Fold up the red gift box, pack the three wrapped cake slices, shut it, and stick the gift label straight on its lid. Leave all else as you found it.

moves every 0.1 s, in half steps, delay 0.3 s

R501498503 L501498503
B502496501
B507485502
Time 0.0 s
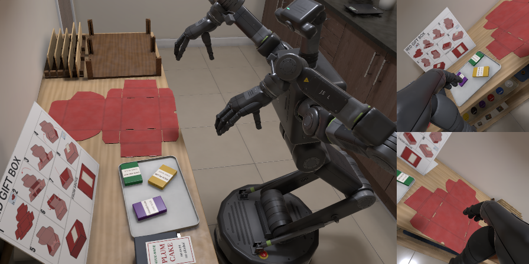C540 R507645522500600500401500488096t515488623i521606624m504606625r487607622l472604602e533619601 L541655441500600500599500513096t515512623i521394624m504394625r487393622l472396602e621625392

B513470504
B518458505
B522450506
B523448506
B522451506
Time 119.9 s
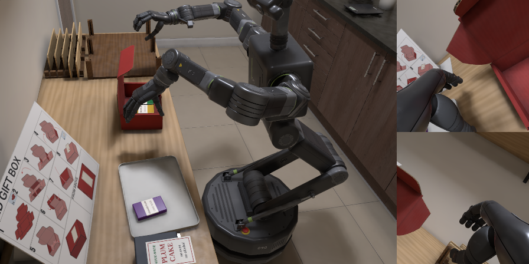C540 R451662602435564459446423466050t515514624i521579625m504580626r487580621l472582609e551661684 L468685484502600492597500526096t515512623i521396625m504394626r487393622l473399604e543633437

L516512390500492500500e557530458
L516514390500490500500e555530464
L516514390500490500500e555528468
L516510390498490499500
L519512390500492500500
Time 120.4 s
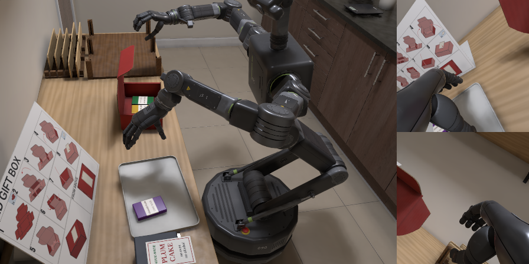C540 R451662602435564459446423466050t515514624i521579625m504580626r487580621l472582609e551660684 L472688456502600493594500533096t515512623i521396625m504394626r487393622l473399604e559639424

L517510393499492502500
L517512398499492502500
L515510408500492500500
L513508422500492500500e523510493
L509506443e515504496
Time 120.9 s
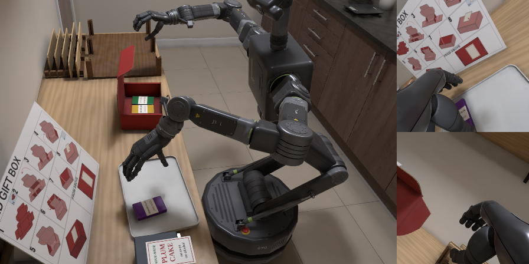C540 R451662602435564459446423466050t515514624i521579625m504580626r487580621l472582609e551661684 L476692428503600493591500540096t515512623i521396625m504394626r487393622l473399604e572647417

L506502468
hold
hold
hold
hold
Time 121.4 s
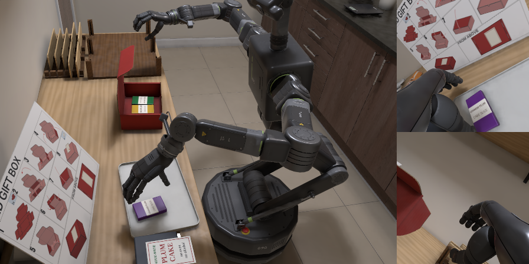C540 R451662602435564459446423466050t515514624i521579625m504580626r487580621l472582609e551661684 L479694412503600493590500544096t515512623i521396625m504394626r487393622l473399604e577650416

hold
L501496503
L500496504
hold
hold
hold
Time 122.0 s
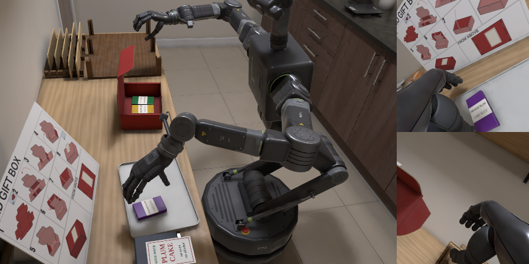C540 R451662602435564459446423466050t515514624i521579625m504580626r487580621l472582609e551661684 L479694413503600493590500544096t515512623i521396625m504394626r487393622l473399604e577650416

L505524503498500499500
L510552507498502499500
L510568507
L507564503
L505554503
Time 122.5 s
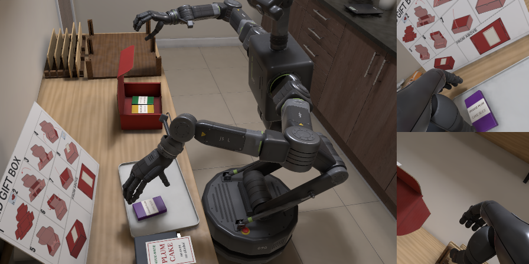C540 R451662602435564459446423466050t515514624i521579625m504580626r487580621l472582609e551661684 L479697413504600492590500544096t515512623i521396625m504394626r487393622l473399604e577651416

L504538502
L502518501
hold
hold
L502498501i500499500
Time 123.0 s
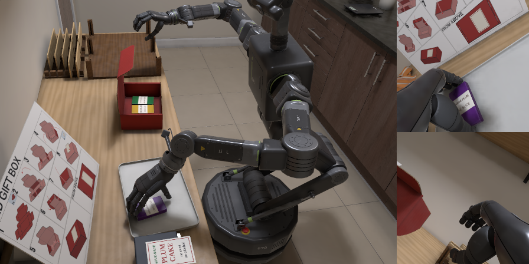C540 R451662602435564459446423466050t515514624i521579625m504580626r487580621l472582609e551661684 L480711414504600492590500543096t515512623i521395624m504394626r487393622l473399604e578655415

hold
Lt500493501i500501500m500506499r500506500l500505503
Lt500488501i501500500m500511500r500511500
Lt500488501i501500500m500512500r500512500l500505503
Lt500494500i500499500m500511500r500505500l500504502
Lt500497501i499506502m499500500r500501500l499500500
Lt499490501i499509502m500501500r500501500
Lt499484502i500511503
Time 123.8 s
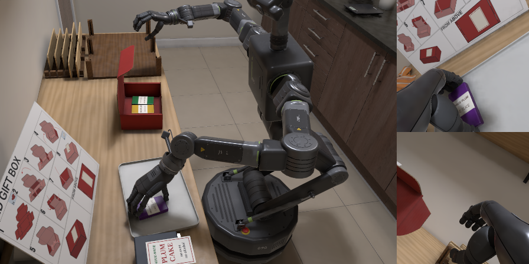C540 R451662602435564459446423466050t515514624i521579625m504580626r487580621l472582609e551661684 L480711414504600492590500543090t515503624i522395624m504401625r487402621l473405607e578655415

Lt499483501i500508501m501504500r501502500
L502486501m500506500r501503501
L502466501i500508501
L500440509500502500500t500485501e500480504
L498420523r500502500
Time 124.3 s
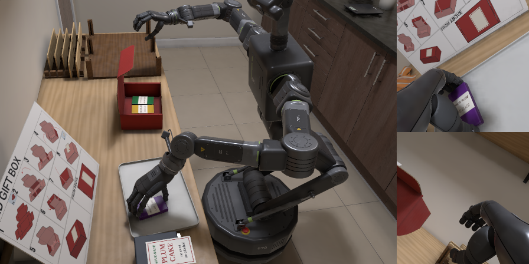C540 R451662602435564459446423466050t515514624i521579625m504580626r487580621l472582609e551661684 L480711414504600492590500543086t515501625i521400626m504401625r487402621l472405607e578655415

L491416547500504500500
L488430572500508500500
L481444591500510500500
L482456600500508500500e456466519
L482466604501508498500e451462523
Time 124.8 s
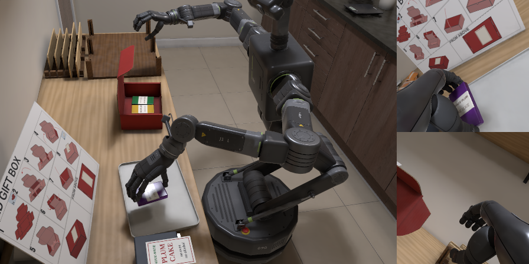C540 R451662602435564459446423466050t515514624i521579625m504580626r487580621l472582609e551660684 L479695420503600492591500541085t515501624i521401626m504401625r488403621l472405607e576649416

L484476605500510500500e450466525
L484486608500510500500e450470527
L485494610500510500500e446474530
L486498609500510500500e444474535
L487498611500510500500e442476539
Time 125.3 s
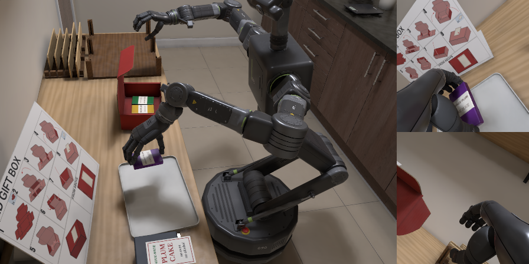C540 R451662602435564459445423466050t515514624i521579625m504580626r487580621l472582609e551661684 L474687444503600492594500534085t515501625i521401626m504401625r488403621l472405607e566643420

L486498609502508501500e442476543
L488498609502510501500e441474550
L489498608500510500500
L487498607500510500500
L484500608500508500500
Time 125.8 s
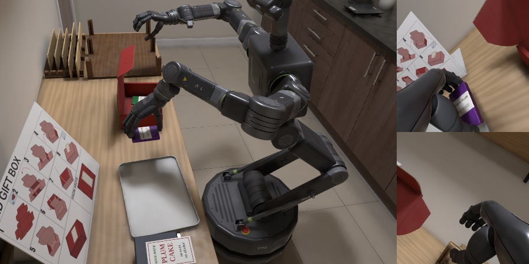C540 R451662602435564459445423466050t515514624i521579625m504580626r487580621l472582609e551661684 L469686475502600491597500526085t515501625i521401626m504401625r488403621l472405607e549634432

L484502608502508501500e443482570
L486504604502510501500
L488508600502510501500
L489512588500508500500
L491512571500506500500
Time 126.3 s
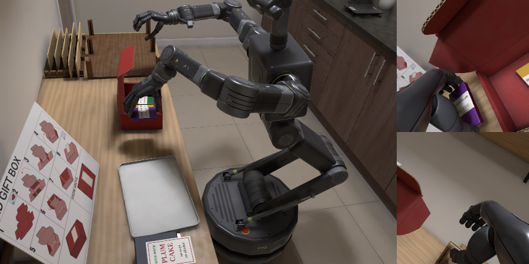C540 R451662602435564459445423466050t515514624i521579625m504580626r487580621l472582609e551661684 L465687500502600491598500519085t515501625i521401626m504401625r488403621l472405607e536631445

L493508548
L499504522502502501500
Lm501506500r500503500
hold
L502496496
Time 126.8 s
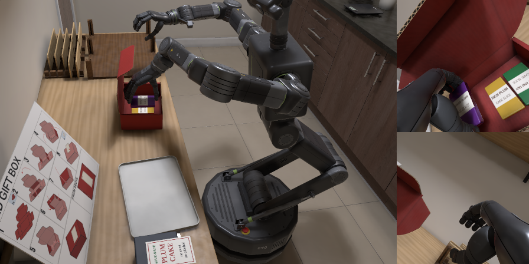C540 R451662603435564459445423466050t515514624i521579625m504580626r487580621l472582609e551661684 L461690521502600491599499513085t515501625i521401626m504401625r488403621l472405607e526631460

L501502498
L499530497e495510502
L498562495e488524501
L498580495e484534501
L500580496e485534504
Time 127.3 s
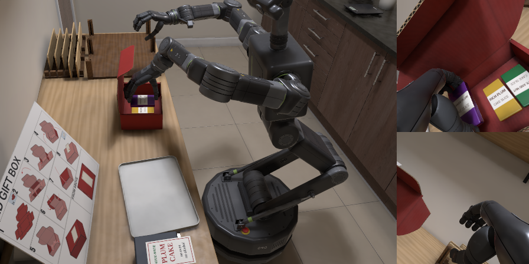C540 R451662602435564459446423466050t515514624i521579625m504580626r487580621l472582609e551660684 L461690522501600491599500512085t515501625i521401626m505401625r488404621l472405607e525632460

L502564496e487530505
L503546499
L503524499
hold
hold
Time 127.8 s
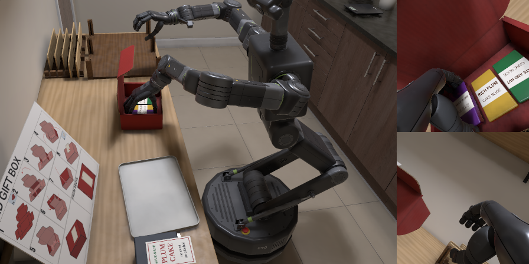C540 R451662602435564459445423466050t515514624i521579625m504580626r487580621l472582609e551661684 L460709521501600491599500512085t515501625i521401626m505401625r487404621l472405607e522640461

L502500496500500500500i499507501r500503501
hold
Lt500493501i499503501m500503500r500502500
L503498499t499500500i501500500m500499500r500500499
L503496499t500501500i500499500r500499500l500499500
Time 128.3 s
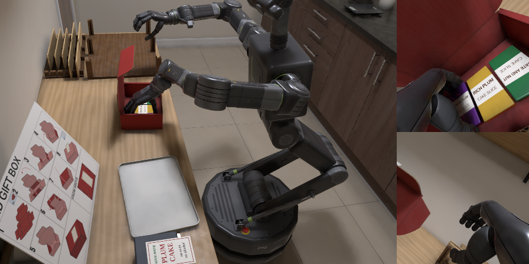C540 R451662603435564459445423466050t515514624i521579625m504580626r487580621l472582609e551661684 L460711521501600491599500512085t515501624i521401625m505401625r487404621l472405607e521641461

Lt500501500i500498500m500498500r500498500l500498499
L503482499t500502500i500499500m500498500r500497501l500497499
L503462499t500502500i500498500m500497500r500497500
L505434498t500508499i500496499m500494500r500493500l500492496
L508406497r500494500l500492495
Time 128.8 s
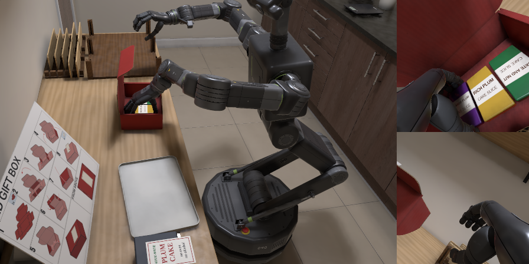C540 R451662602435564459445423466050t515514624i521579625m504580626r487580621l472582609e551661684 L460711521501600491599500512090t515504624i521398625m505399625r487403621l472404607e521641461

L512394488500504504500m499497500e530450483
L518400471503508512500r500497500l500498499e542456462
L528420451506512520500t500501500e557476430
L533436434509516528500e573494406
L535448426509520533500e584510398
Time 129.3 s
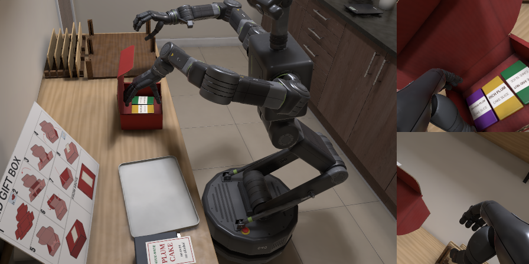C540 R451662603435564459446423466050t515514624i521579625m504580626r487580621l472582609e551661684 L462691520499600491599502510096t515511623i521395624m504393625r487395621l473397603e526633458

L536452424509520533500e592522400
L530464441506516525500
L515482472503508512500
L504494495
hold
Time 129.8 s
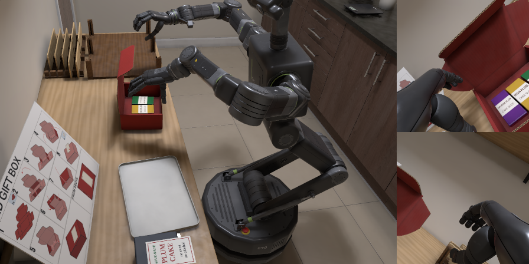C540 R451662602435564459446423466050t515514624i521579625m504580626r487580621l472582609e551661684 L470676502470596501595530495096t515512623i521395624m504393625r487393621l472396602e549633433

hold
hold
hold
L504498497
L504498495
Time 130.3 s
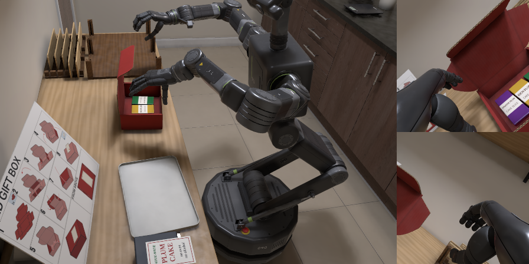C540 R451662603435564459445423466050t515514624i521579625m504580626r487580621l472582609e551661684 L470675502469595501595531494096t515512623i521395624m504393625r487393621l472396602e550634431

hold
hold
hold
R498498481 L491490487503506512500t500493501i500505501m500506500r500507501l500504502
R489500462 L479484475506510525500t500487501i500511501m500512500r500513501l500508504
R483502439 L473480463508514530500t500486501i500512500m500513500r500513500l500508504
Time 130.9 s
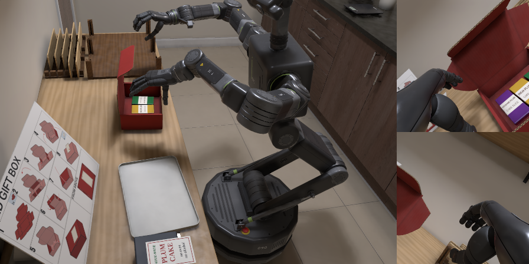C540 R451662602435564459446423466050t515514624i521579625m504580626r487580621l472582609e551661684 L470675501469595501595531494096t515512623i521395624m504393625r487393621l472396602e550634431

R477504427 L473478463508514530500t500489501i500508499m500513500r500511500
R477502427 L472478465507514532500i500508499m500512500r500511500l500506503
R479502432499502502500e438488468 L472478465508516535500i500511500m500512500r500512500l500509503
R482502445e449490472 L472480465509516533500t500499498i500512500m500506500r500510500l500511502
R487498456e457498473 L472478465507514532500t500494499i500505500m500505500r500505500
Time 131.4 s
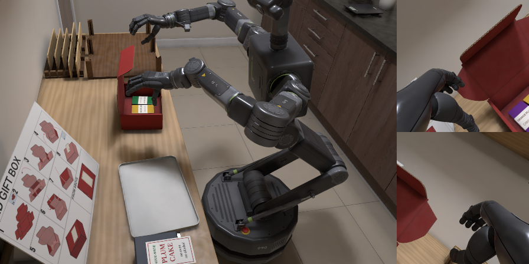C540 R447663592435564459445424466050t515514624i521579625m504580626r487580621l472582609e541659680 L464671496452588508587548488076t515499625i521408625m504407625r487407622l472404606e557641425

R494498475 L473480467507514532500t500490499i500503500m500504500r500502500l500505500
L477484474507512528500t500499500i500502500m500501500r500501500l500503500
L486488482503508517500t501489499i500509499m500505499
R504498502 Lt500497500i500501500m500501500
Lt501490499i500503500m500502500
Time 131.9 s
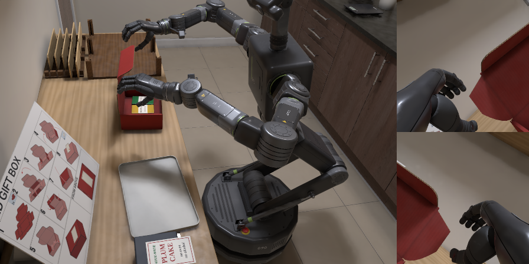C540 R443664578435564460445423467050t515514624i521579625m504580626r487580621l472582609e529658673 L455665487430568522565573481054t515489624i521420625m504420625r487420622l473416609e564654419

Lt500501501i500496501m500499501
Lt500501500
hold
hold
L501498503t500501500
hold
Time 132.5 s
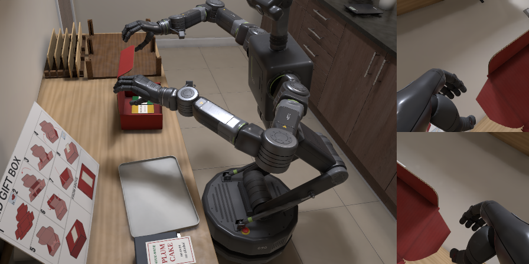C540 R443664579434564460446423467050t515514624i521579625m504580626r487580621l472582609e529658673 L454664485427564524561577480049t515485624i521421626m504421626r487420622l473418609e564656418

hold
hold
R468498489 L470498503
R433500477501500498500 L437498508e447494524
R415504473 L417502512e434490533
R423504475 L422504510502498501500e441496532
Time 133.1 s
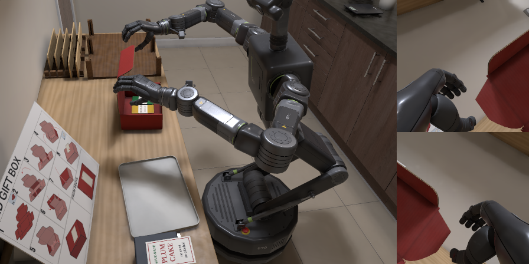C540 R441664578434564460446423467050t515514624i521579625m504580626r487579621l472582609e528658672 L452664485427564524561577480049t515486624i521421626m504421626r487420622l473418609e562656419

R449502476 L447502515e451502528
R477498474 L471500519e466506520
R503496475 L497496525e481504511
R520496476 L514496527e490502506
R528496482 L526494524e504504497
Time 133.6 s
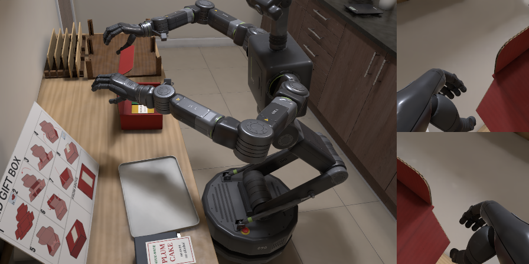C540 R425666571436565460445424466050t515514624i521579625m504580626r487580621l472582609e517657663 L435665488427564524561577481050t515486624i521421626m504421626r487420622l473418609e550654425

R531498490 L530496516
R533500491 L530498516
R536500490500498500500t504501501 L532500517500502500500
R538502489500492500500t506502501 L535502519500508500500t506498501
R542504487500488500500t508503501 L539504521500512500500t508497501
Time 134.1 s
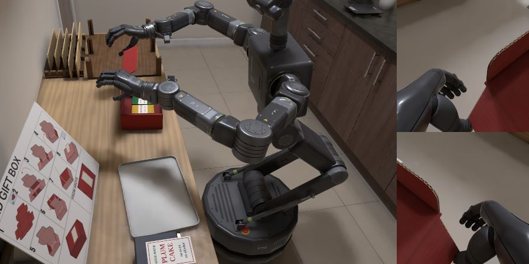C540 R430665568435565460445424466051t511513624i521579625m504580626r487579621l472582609e516658663 L440665493427564524561577481051t511487624i521421626m504421626r487420622l473418609e549655426

R548506483498482499500t510504501 L543506527500518500500t510496501
R550508477498476499500t511504501 L544510534503522499500t511495501
R546510473498476499500t511504500 L539510538503524499500t511496501
R539512470498476499500 L530512539500526500500t508497500
R530512470500476500500 L520510536500526500500
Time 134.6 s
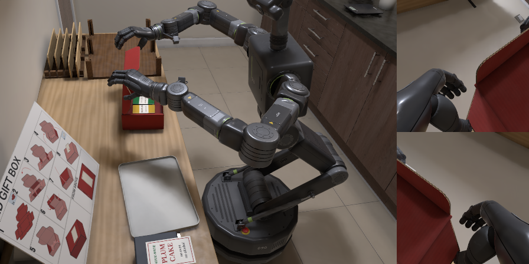C540 R440666566439565454449424461051t512514625i521579625m504580626r487579621l472582609e519658666 L448666497429564530558577474050t512486624i521421626m504421626r487420622l473418609e553656423

R524508472500476500500t503501500 L517508535500524500500
R524506474498478499500 L519508531502522501500t503499500
R524510478499482502500t502500500 L518510526502518501500
R531520486498484508500 L528520520501514507500t502499500
R540528495498488514500t501500500 L537528515498510514500
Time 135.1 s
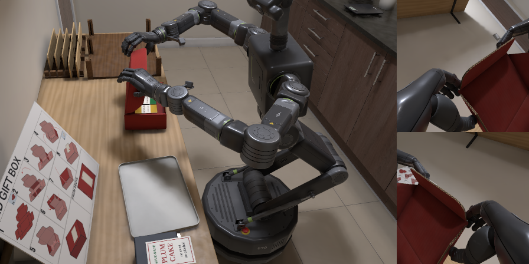C540 R448669558450565442458424451049t518516624i521580625m504580626r487580621l472582609e520658666 L454669506437564544552577462049t517485625i521421626m504421626r487420622l473418609e554656423

R545538499498494519500 L543538512497506521500t502500500
R544540501498498523500t501500500i501499500 L544540510498504523500t501500500
R540544504497498521500t501500500 L539544505499502522500
R535544505496500518500 L536544504500500518500t501500500
R531548504498500514500t501500500i500498500 L532546502500500513500
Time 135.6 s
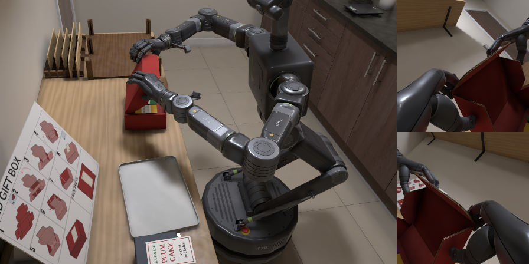C540 R456675556449559437471420448050t516515624i521580625m504580626r487579621l472582609e522668668 L462675511435558549540581457049t517485625i521421626m504421626r487420622l473418609e557667421

R527546504499500511500t501500500 L526546501499500511500t500501500
R517530501 L516530503
R508512502499500502500
Rt501501500
hold
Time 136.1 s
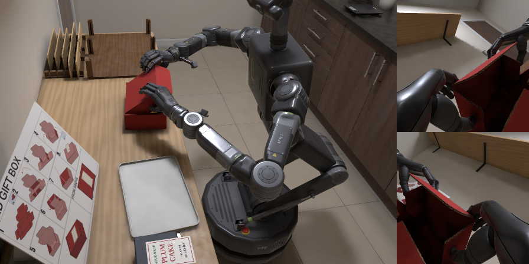C540 R464686558442551436482416449051t516514624i521580625m504580626r487579621l472582609e531689670 L469686511428550549529585456049t516485624i521421626m504421626r487420622l473418609e565690422

Ri500497500
L493502497t501499500
L477506492500498500500
L467508491500496500500
L466506493
R505490504502502496500i499497500 L476508495
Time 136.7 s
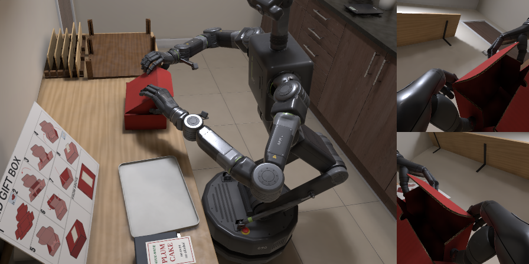C540 R464687558442550436482415450050t515514624i521579626m504580626r487579621l472582609e532691669 L468687511428550549529585456050t515486624i521421626m504421626r487420622l473418609e566692423

R511476514505504489500 L488516497
R521456521507506486500 L498520499
R529442523509508482500
R533436515509510480500t500501501i501500500 Lt500507501
R538430498508514479500t499500500i501502500 Lt500509501
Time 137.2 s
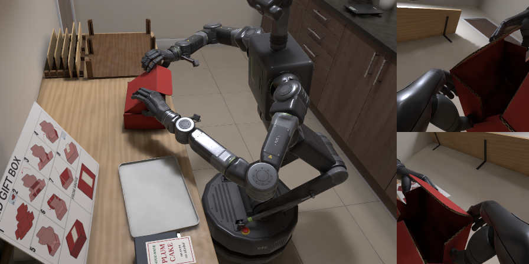C540 R465684560444555438477418448050t515514624i520578626m504580626r487579621l472582609e532686671 L462690509428550548529585456044t516480624i521421626m504421626r487420622l473418609e562694425

R547434476508516479500 Lt500511501
R547454447510520478500e436448458 Lt500512501
R540478428509524480500e406456427 Lt500514501i500501500
R529492425507528486500e396466407 Lt501515501i500501499
R520496430503530488500e401470391 Lt501516501
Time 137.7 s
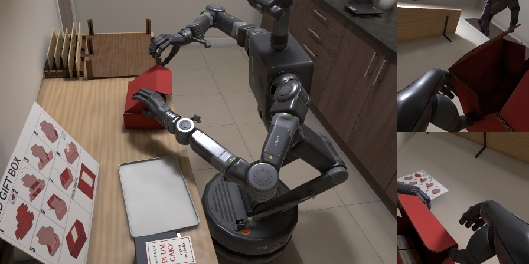C540 R475669559448568449458427446049t515515624i521579626m504580626r487579621l472582609e530665674 L462691509428550548529585456043t515478624i521420626m504421626r487420622l473418609e563695425

R510500441502532490500 Lt500517500i500501499
R504498449502532490500 Lt500519500
R503500453502534492500 Lt500520500
R500500453503534493500 Lt500521500
R499500455503532493500 Lt500522500
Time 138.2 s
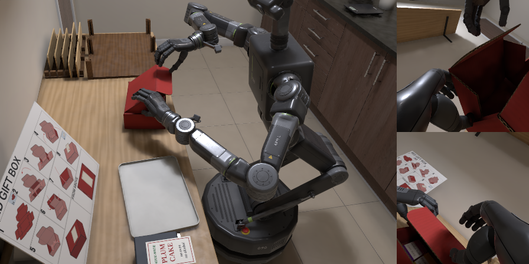C540 R481668543446577465436436457049t515515624i521579626m504580626r487579621l472582609e507656650 L462690509428550548529585456043t515479624i521421625m504421626r487420622l473418609e563695425

R499500460503528495500 Lt501522500i500500501
R500500476 Lt501523500
R501500494500506500500 Lt501524500
Re501494498 Lt500525499
R501498503 Lt500525499
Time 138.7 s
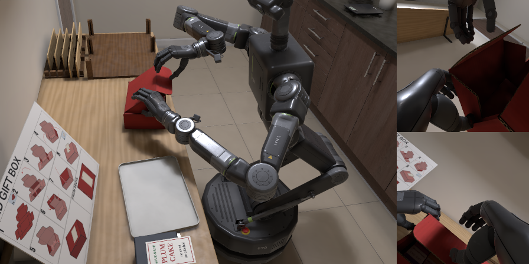C540 R481669531444581482423441475049t515515624i521579626m504580626r487579621l472582609e495650619 L462690509428549548529585456045t515481624i521421625m504421626r487420622l473418609e562695425

Lt501525498
Lt501517500i500502500m500501500r500502500l500503500
Lt501502500i500505499m500502499r500507500l500507500
Lt501493499i500508499m500504499
R499498502 Lt501489498i500510499m500505499
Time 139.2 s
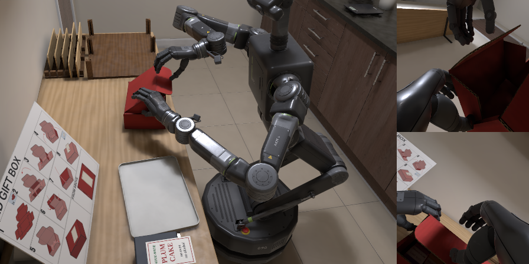C540 R481669532444581482423441475049t515515624i521579626m504580626r487579621l472582609e495649619 L462690509427549548529585456046t515482624i521421626m504421626r487420622l473418609e562695425

Lt500496499i500507499m500503499
Lt500497500i500510499m500505500r500505500l500505500
Lt500501500i500508499r500506500l500506500
Lt500503501i500506500m500502501
Lt500505501i500504500
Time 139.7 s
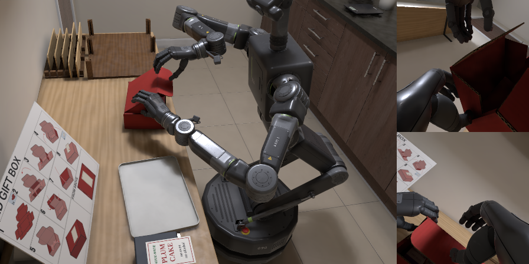C540 R481669531444581482423441475049t515515624i521579626m504580626r487579621l472582609e495649619 L462691509428550548530585456034t515474623i521425625m504426624r487427622l473425609e563695425

R504516502500504500500 Lt500505501
R504542500500510500500 Lt500506501m500499500
R502548501500510500500 L502504501500500500500i500503500
R497536501499506502500 Lt500506501
R495524502e499506502
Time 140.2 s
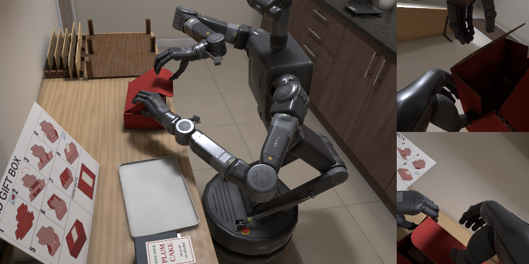C540 R481671532444581483423441477049t515515624i521579626m504580626r487579621l472582609e495650619 L462691509427549548529585456034t515476623i521426626m504429625r487433622l473431609e563695425

R490520502e500506504 L501504503t500507501
R483518503t500499500 Li500502499
R478520500503500495500
R473518501503500488500 Lt501507501
R471516500504500482500
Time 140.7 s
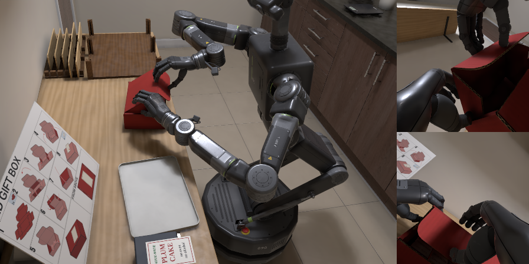C540 R479680531442580485422441480049t515515624i521579626m504580626r487579621l472582609e494655616 L462691509427549548529585457034t514476623i521427626m504428625r487433622l473431609e563696426

R470518499506500474500t499499501
R470518499508500469500
R478522499507500466500e501500503
R487526500506500469500t499502500 Lt501509501i500494500m500493500r500487500l500488500
R497528501505500476500t500506499i500497499m500499499r500495500l500495500 Lt501507501i501496500m500497500r500491500l500491500
